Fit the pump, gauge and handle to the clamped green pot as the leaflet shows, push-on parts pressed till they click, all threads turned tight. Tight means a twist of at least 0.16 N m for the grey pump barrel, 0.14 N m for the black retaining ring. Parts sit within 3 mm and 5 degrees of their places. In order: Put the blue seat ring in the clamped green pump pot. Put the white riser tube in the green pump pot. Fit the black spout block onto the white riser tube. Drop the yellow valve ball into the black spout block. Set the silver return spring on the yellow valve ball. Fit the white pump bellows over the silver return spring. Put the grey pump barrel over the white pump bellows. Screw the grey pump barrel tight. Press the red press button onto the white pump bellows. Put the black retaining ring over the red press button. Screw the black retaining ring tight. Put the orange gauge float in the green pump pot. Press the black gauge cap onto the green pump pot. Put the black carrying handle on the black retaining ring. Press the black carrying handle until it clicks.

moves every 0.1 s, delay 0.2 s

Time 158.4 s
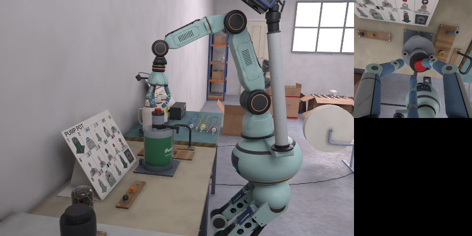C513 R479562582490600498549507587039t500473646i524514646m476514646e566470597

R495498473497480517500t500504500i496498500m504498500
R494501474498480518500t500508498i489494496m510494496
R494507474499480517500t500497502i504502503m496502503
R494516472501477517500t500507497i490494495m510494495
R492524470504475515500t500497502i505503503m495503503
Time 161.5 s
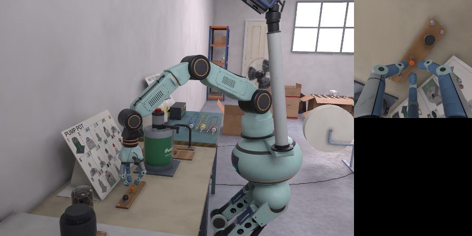C513 R460630520500600500401500510025t500480647i517510647m482510647e521519560

R501514500
R500507500
R500502500
hold
Rt500505500i496497500m504498500
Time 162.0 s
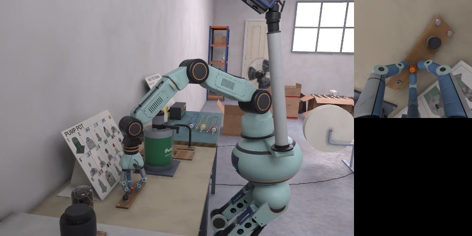C513 R460635520500600500401500510025t500480647i517510647m482510647e520522559

hold
Rt500505500i495497500m504497500
Rt500505500i495498500m504497500
Rt500505500i495498500m504497500
Rt500505500i495497500m505498500
Rt500501499i498499499m502499499
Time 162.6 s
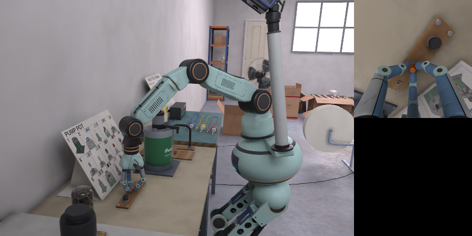C513 R460635520500600500401500510012t500487647i512507647m487507647e520522559

Rt500504497i494496496m506497496
Rt500506497i492495495m508496495
Ri493496496m507496496
hold
hold
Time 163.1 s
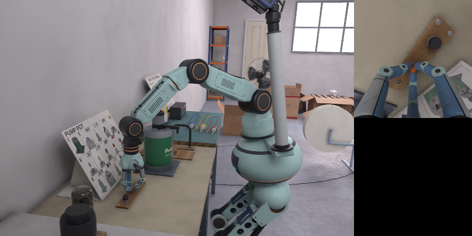C513 R460635520500600500401500510009t500488646i510506647m489506646e520522559

R500490501
R501479503499499501500
R504469509496498504500
R508466517493496508500
R511469521491495513500
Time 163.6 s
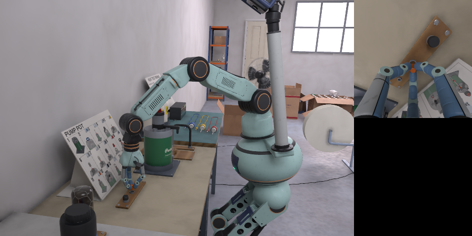C513 R461630521499600498400499509008t500488647i510506647m489506646e522514562

R511474522490495516500
R511476522489495517500
R512476523490495517500
R513472527494495517500
R514468530497495517500
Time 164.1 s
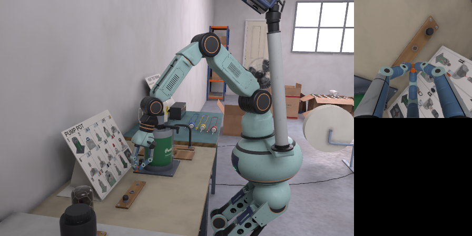C513 R466614532472594480404472503008t500488647i510506647m489507646e537490576

R516464532501494512500
R516463534505493506500
R514461535507493502500
R514461535507494501500
R514462534508494500500
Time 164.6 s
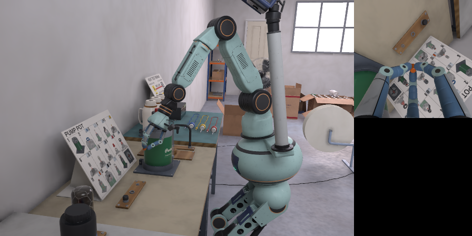C513 R474595548455586477413452492008t500488647i510506647m489507646e557474589

R514462534508494500500t500505497i492497496m505495497
R514461535508495500500
R515461534508495500500
R515461534508496499500
R515462534508496499500
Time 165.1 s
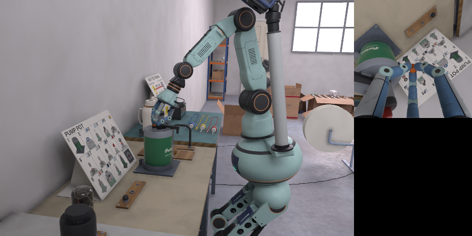C513 R483574567455588483416452476008t500488646i510506647m488506646e580467599

R515467536509496499500
R515475537510496497500
R514493535511495491500i494496497m507497497
R511514531512495485500
R508532526511494482500
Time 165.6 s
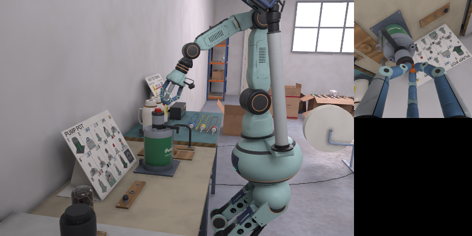C513 R493557586459591493417460461008t500488646i509506647m488506646e597465601

R506542522509494483500
R506544518507495487500
R505541513504496492500
R503533507502498496500
R501523502
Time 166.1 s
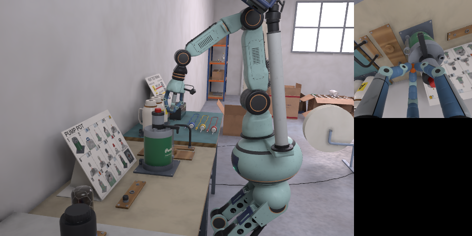C513 R499577598485599504415490448009t500488646i510506647m488506646e579467599

R501513500
hold
hold
hold
hold
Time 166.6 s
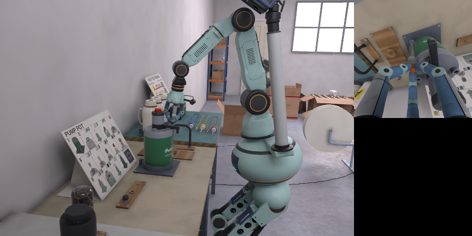C513 R499585599487599505415492448009t500488646i510506647m488506646e574468599

R500500500499500499500
R499501501498500498500
R499502502497500496500
R499503502496500494500
R499503502496500494500i493495496
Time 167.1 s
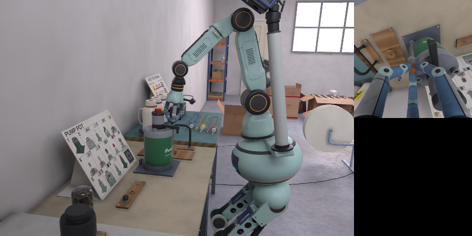C513 R499586600491600502415493448009t500488646i510506647m488506646e572468599

R499502502497500496500
R500503501498500497500
R500504500
R499505500
R500505500
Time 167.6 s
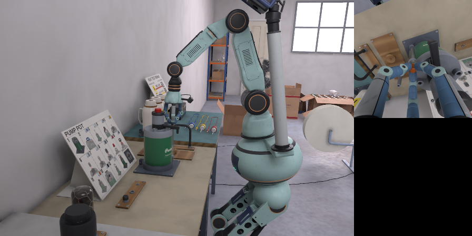C513 R499587600498600497415496448008t500488646i510506647m488506646e568470600

R500505500
R500505500
R500504500
R500500500
hold
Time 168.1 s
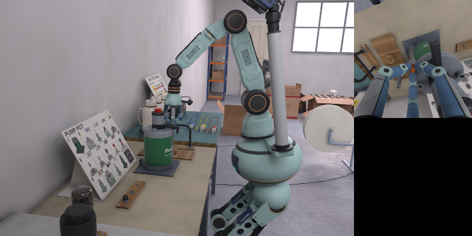C513 R499590600498600497415496448008t500488646i510505646m488506646e566470600

hold
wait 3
Rt500504498i494497497m505496497
Rt500502499i498499499m502499499
Rt500499500i501500500m499501500
Rt500497500i503502500m498502500
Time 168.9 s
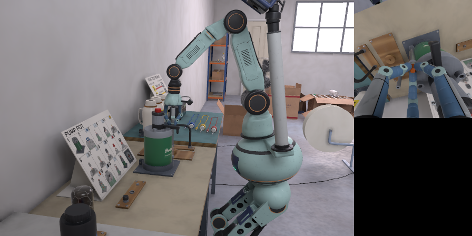C513 R499589600498600497415496448009t500488646i510505646m488506646e566470600

Rt500495500i504502500m496503500
Ri504502500
Ri504502500m498501500
Rt500499500
Rt500499500
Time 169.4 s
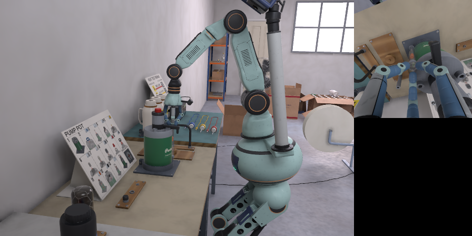C513 R499590600498600497415496448019t500483646i514508646m484509647e566470600

hold
hold
hold
R500490500
R500478500500500501500t500494500i505503500m495503500
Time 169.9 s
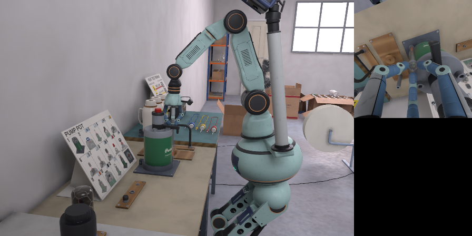C513 R499590600498600497415496448021t500482646i516509646m484509647e566470600

R501465500501498505500
R502457500501496509500
R502454499502495514500
R501457497502494518500
R498462490501492519500
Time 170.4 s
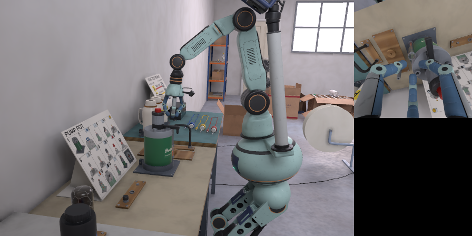C513 R499573600488599498418489445032t500476646i521511646m479512647e585466599

R495467482501489519500
R489478469501486513500
R483488458500483508500
R480495454499482505500
R481499453499482503500
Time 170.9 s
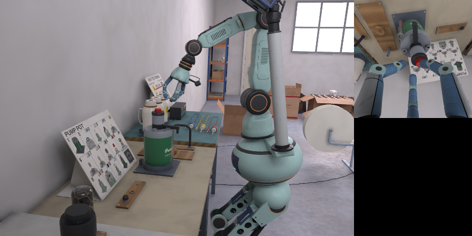C513 R495556589459591495437468429033t500476646i521512647m479512647e599465601

R481501452500483503500
R480502451500484503500
R481506452499485503500
R481510452499485504500
R481515453500486505500
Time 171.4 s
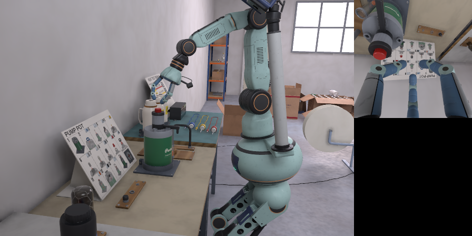C513 R483555564457588483465466413033t500476646i521512647m479512647e584466600

R482521455500486504500
R483527457500487504500
R484532461500489505500
R486537465500490505500
R487541467500490504500
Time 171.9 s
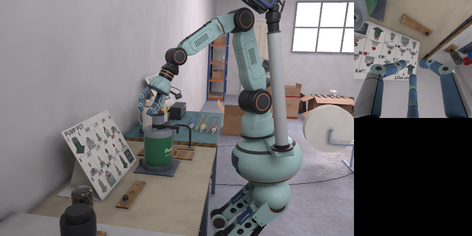C513 R472566540456585473490465407033t500476646i521512647m479512647e566471591

R488542471501492503500
R489545473502492502500
R490546474503492500500
R490545475505492498500
R490542477507492493500
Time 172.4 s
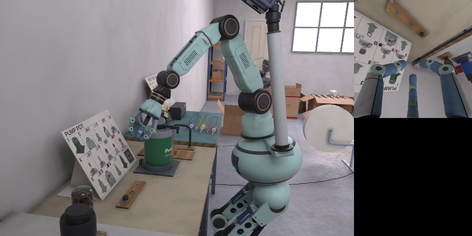C513 R465588523456584468508468406033t500476646i521512647m479512647e547482579

R490539478510493488500
R490533480513494486500
R492528483514494486500
R493526484514494486500
R492527484514494487500
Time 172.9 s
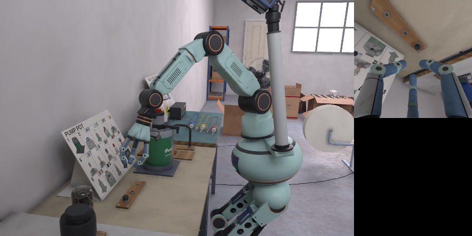C513 R460608511478595479517482403033t500476646i521512647m479512647e531501564

R492531484513495489500
R494533485511495492500
R496528490506497496500
R498521496501499499500
R499511499
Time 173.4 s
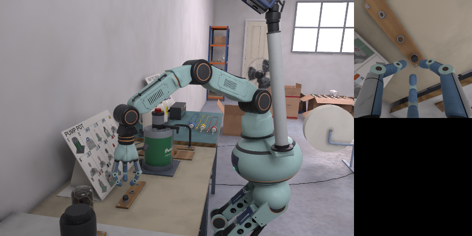C513 R457625504500600500525500403033t500476646i521512647m479512647e521530551

R500504500
hold
hold
hold
R500508499
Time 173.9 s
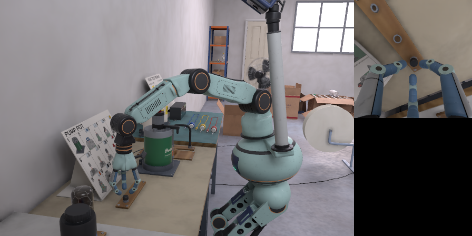C513 R456629503500600500525500403033t500476646i521512647m479512647e520531551

R501516499
R501517499
R501513500
R500507500
R500502500
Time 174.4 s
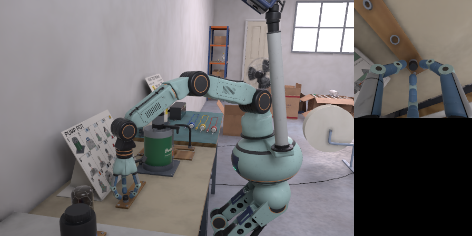C513 R457635503500600500525500403033t500476646i521512647m479512647e520535550

hold
R500500500t500505500i496498500m505498500
hold
Rt500505500i496498500m505498500
Rt500505500i496498500m505497500
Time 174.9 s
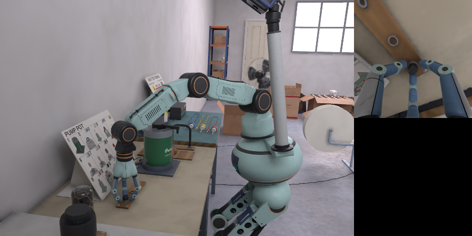C513 R457636503500600500525500403026t500479646i519511647m482511647e520536550

Rt500505500i496498500m504497500
Rt500505500i496498500m505497500
Rt500502499i496498498m504497498
Rt500508496i489494494m511493494
Rt500513492i483490489m518490488
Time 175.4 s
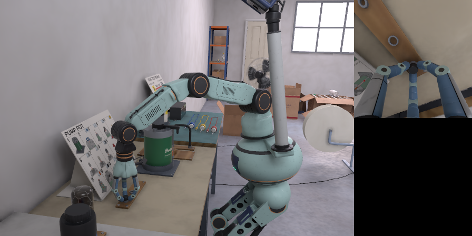C513 R457636503500600500525500403018t500483647i516509647m486509648e520535550

Rt500515492i482489489m519489488
hold
hold
R500490500
R501479501
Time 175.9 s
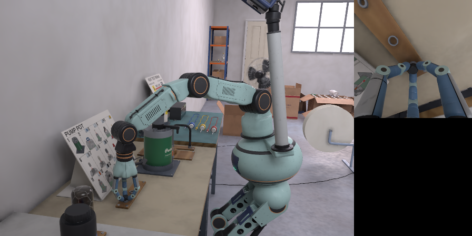C513 R457636503500600500525500403016t500484646i514508646m487508646e520536550

R503469507497502503500
R505463512493504506500
R507465516489506509500
R507470517487506512500
R508474517486506513500
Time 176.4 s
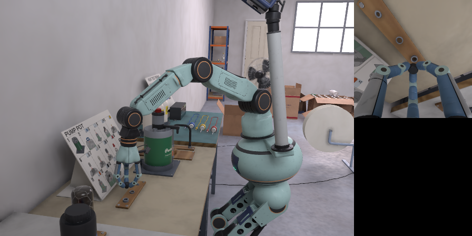C513 R459620507491599490520492402016t500484646i514508646m487508646e525514558

R508474517486505513500
R509471519486506513500
R509468521488507513500
R510463523491508510500
R511458525493508506500
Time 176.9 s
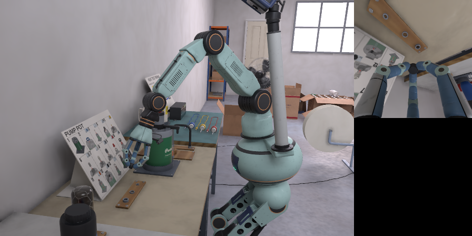C513 R463604517463588470513473405016t500484646i514508646m487508646e538490572

R511456526495508501500
R510456526497508498500
R510458528499509497500
R511459531499509496500
R513463533499510495500
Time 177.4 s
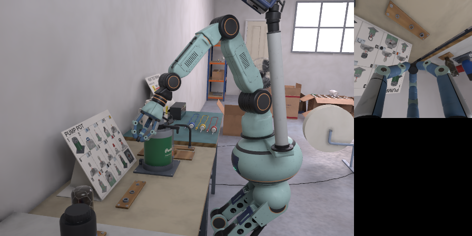C513 R469580531455584469499465406016t500484646i514508646m487508646e557475586

R514467537499511495500
R515472541500512495500
R516478542500513495500
R517483544500514495500
R518488547500514495500
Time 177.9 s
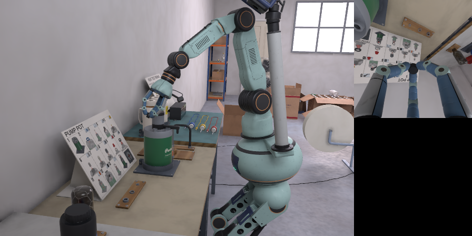C513 R478563551455586476477463410016t500484646i514508646m487508646e576468597

R518493548500515495500
R518497549500516495500
R518500548501517495500
R518500548501517495500
R518500547502517492500
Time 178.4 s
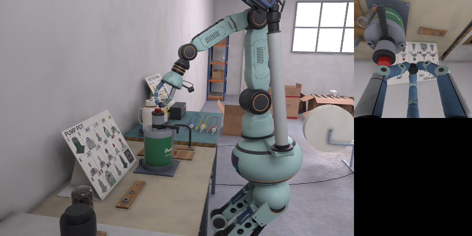C513 R489560577457589487449464422016t500484646i514508646m487508646e592465601

R517502546503518488500
R512508537503516483500
R507516527502513481500
R502527516502510480500
R500536509501508480500
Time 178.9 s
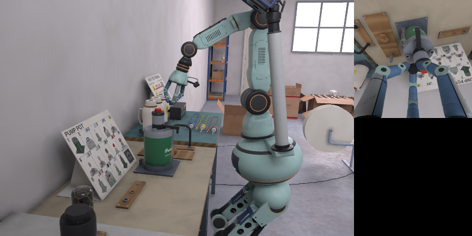C513 R498563598477597499423481440016t500484646i514508646m487508646e591465599

R499540503500506485500
R499540501500504490500
R500532500
R500523500
R501512500
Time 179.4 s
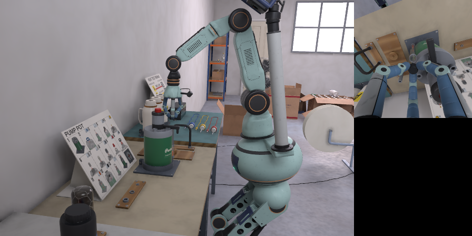C513 R499583600501600500415501447016t500484646i514508646m487508646e569469599

hold
hold
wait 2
R499501500499500499500
R499503500
R499505500498500499500
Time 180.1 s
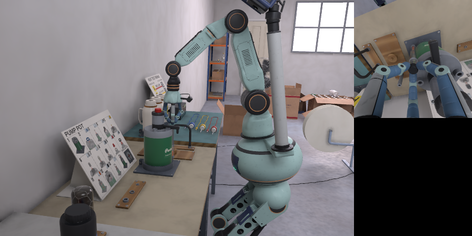C513 R499586600501600500415500447016t500484646i514508646m487508646e567470599

R499506500
R499505500
R500505500500500499500
R500506500
R500506500
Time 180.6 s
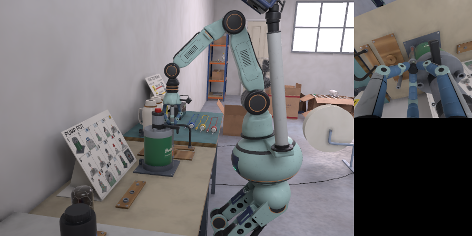C513 R498589600502600497415500447016t500484646i514508646m487508646e564471600

R500505500
R500506500
R500507500
R500508500i483490490m518492490
R499500500500500500500
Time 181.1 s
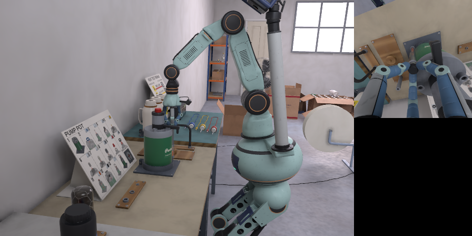C513 R499590600502600498415501447015t500484646i515508646m487507646e563471600

Ri482491490m518490489
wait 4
R500500500
R500499500
hold
hold
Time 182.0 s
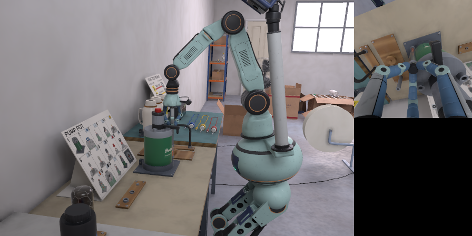C513 R499590600502600498415501447016t500484646i515508646m487507646e563471600

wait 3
Rt500507497i491495495m509495495
Rt500501500i499500500m501500500
Rt500498500i502501500m498501500
Rt500496500i503502500m497502500
Rt500496500i503502500m496502500
Rt500497500i503502500
Rm498502500
hold
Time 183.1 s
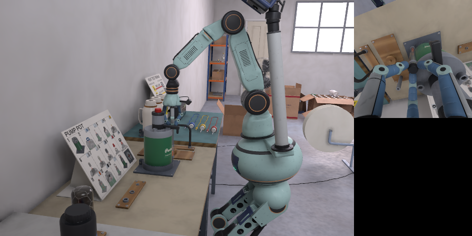C513 R499590600502600498415501447024t500479647i518510646m483509646e564471600

R500495500
R500485500i501501500
R501480504500503501500t500495500i504503500m494504500
R503480510500507502500t500494500
R504487518501512506500
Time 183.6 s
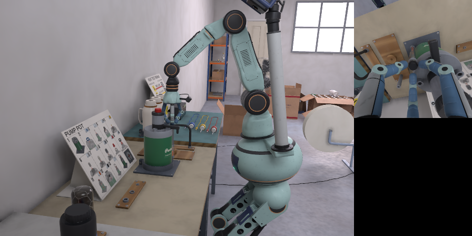C513 R499585601501600498414500449030t500477646i521511646m481511646e567470600

R506498525502516511500
R507504529502518515500
R508506531502519517500
R508507533503521516500
R508508535503523515500
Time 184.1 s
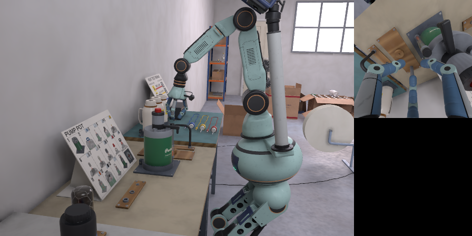C513 R502583614480598503405481476039t500473646i524514646m476514646e580467599

R508510540501526511500
R509510545499528504500
R508510545496528497500
R506509542493526491500
R505508538490523488500
